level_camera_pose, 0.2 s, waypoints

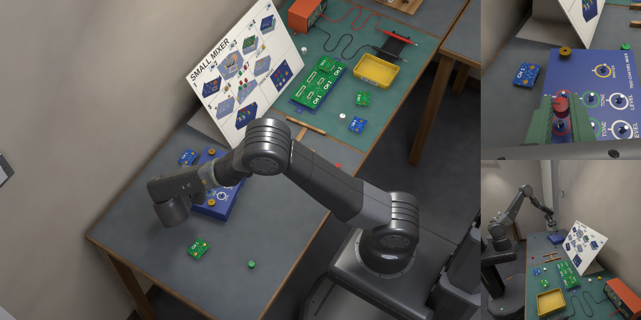R -219 1542 913, 18 60 78, 97 0 -22, 17. Base. Camera 1652, -5 85 53, 100 6 0
R445885478518560578597500478017 B500500500

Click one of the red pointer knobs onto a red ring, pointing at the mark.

R447888485518560578598500478000
